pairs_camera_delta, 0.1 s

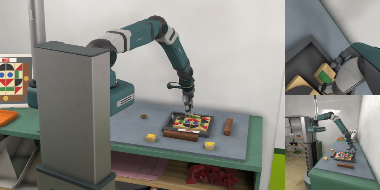R 235 90 2080, 8 100 4, 26 -6 96, 30, tips 16 16 124, 15 77 126, 6 45 64. Base. Camera 821, 2 -94 -33

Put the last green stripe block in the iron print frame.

position x=-1 y=+4 z=-11 rotation rx=-2.6 ry=-0.6 rz=+1.5 grip=+3 thumb thumb_x=+0 thumb_y=+1 thumb_z=+0 index index_x=+0 index_y=+7 index_z=+0 middle middle_x=+0 middle_y=+0 middle_z=+0 | base forward=+0 left=+0 turn_left=+0.0
